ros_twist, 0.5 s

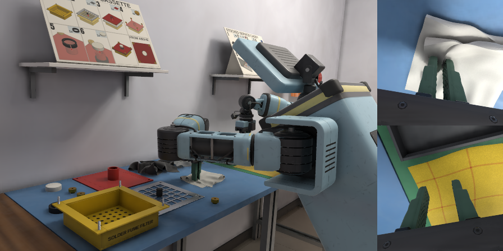R 543 -285 103, -1 -1 -100, 0 -100 1, 34. L 538 76 19, 0 1 -100, 8 -100 -1, 10. Base. Camera -237 998 410, 66 -74 -15, -74 -67 4

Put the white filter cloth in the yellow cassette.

right_twist: {linear: {x: 0.000, y: 0.000, z: 0.000}, angular: {x: 0.00, y: 0.00, z: 0.00}}
right_gripper: {position: 0.034}
left_twist: {linear: {x: 0.000, y: 0.008, z: 0.002}, angular: {x: 0.00, y: 0.00, z: 0.00}}
left_gripper: {position: 0.019}
cmd_vel: {linear: {x: 0.000, y: 0.000}, angular: {z: 0.000}}
